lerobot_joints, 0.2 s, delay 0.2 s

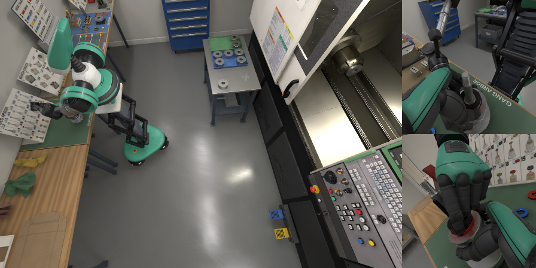R joints 17 36 -51 82 129 -34 -25, 396 -11 76, -31 88 -37, 94 33 0, 70, tips 15 6 124, 21 90 126, 4 91 125, -12 91 121, -27 88 110. L joints 67 -4 -88 30 115 -97 -79, 396 -17 123, -43 27 -86, 52 85 0, 29, tips 16 -16 124, 14 -74 125, 7 -45 63, -10 -43 56, -22 -42 51. Torso joints 429. Base. Camera -684 943 1361, -4 -43 -90, -99 13 -2
{"right_j1.pos": 17.5, "right_j2.pos": 36.4, "right_j3.pos": -50.5, "right_j4.pos": 81.9, "right_j5.pos": 128.9, "right_j6.pos": -33.8, "right_j7.pos": -25.3, "right_grip.pos": 73, "right_thumb_x.pos": 15.2, "right_thumb_y.pos": 5.8, "right_thumb_z.pos": 124.2, "right_index_x.pos": 20.6, "right_index_y.pos": 89.9, "right_index_z.pos": 125.5, "right_middle_x.pos": 4.2, "right_middle_y.pos": 91.1, "right_middle_z.pos": 125.1, "right_ring_x.pos": -12.3, "right_ring_y.pos": 91.1, "right_ring_z.pos": 121.5, "right_little_x.pos": -27.3, "right_little_y.pos": 88.0, "right_little_z.pos": 109.6, "left_j1.pos": 67.3, "left_j2.pos": -3.7, "left_j3.pos": -88.3, "left_j4.pos": 30.4, "left_j5.pos": 114.6, "left_j6.pos": -97.3, "left_j7.pos": -78.9, "left_grip.pos": 30, "left_thumb_x.pos": 16.3, "left_thumb_y.pos": -15.8, "left_thumb_z.pos": 124.4, "left_index_x.pos": 14.3, "left_index_y.pos": -74.2, "left_index_z.pos": 125.2, "left_middle_x.pos": 6.6, "left_middle_y.pos": -44.8, "left_middle_z.pos": 62.9, "left_ring_x.pos": -9.8, "left_ring_y.pos": -42.6, "left_ring_z.pos": 56.0, "left_little_x.pos": -22.0, "left_little_y.pos": -41.9, "left_little_z.pos": 50.7, "t1.pos": 428.9, "forward.pos": 0.0, "left.pos": 0.0, "turn_left.pos": 0.0}

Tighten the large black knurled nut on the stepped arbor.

{"right_j1.pos": 17.8, "right_j2.pos": 36.5, "right_j3.pos": -50.8, "right_j4.pos": 81.9, "right_j5.pos": 128.8, "right_j6.pos": -33.9, "right_j7.pos": -24.6, "right_grip.pos": 57, "right_thumb_x.pos": 19.0, "right_thumb_y.pos": 23.9, "right_thumb_z.pos": 123.2, "right_index_x.pos": 21.0, "right_index_y.pos": 83.1, "right_index_z.pos": 125.5, "right_middle_x.pos": 4.2, "right_middle_y.pos": 87.6, "right_middle_z.pos": 125.5, "right_ring_x.pos": -12.1, "right_ring_y.pos": 87.3, "right_ring_z.pos": 121.6, "right_little_x.pos": -27.3, "right_little_y.pos": 90.1, "right_little_z.pos": 108.8, "left_j1.pos": 67.1, "left_j2.pos": -1.3, "left_j3.pos": -87.8, "left_j4.pos": 34.6, "left_j5.pos": 114.7, "left_j6.pos": -94.9, "left_j7.pos": -75.3, "left_grip.pos": 33, "left_thumb_x.pos": 16.8, "left_thumb_y.pos": -13.4, "left_thumb_z.pos": 124.6, "left_index_x.pos": 14.3, "left_index_y.pos": -76.3, "left_index_z.pos": 125.2, "left_middle_x.pos": 6.6, "left_middle_y.pos": -44.3, "left_middle_z.pos": 63.6, "left_ring_x.pos": -9.9, "left_ring_y.pos": -42.1, "left_ring_z.pos": 56.6, "left_little_x.pos": -21.5, "left_little_y.pos": -41.5, "left_little_z.pos": 50.9, "t1.pos": 429.0, "forward.pos": 0.0, "left.pos": 0.0, "turn_left.pos": 0.0}
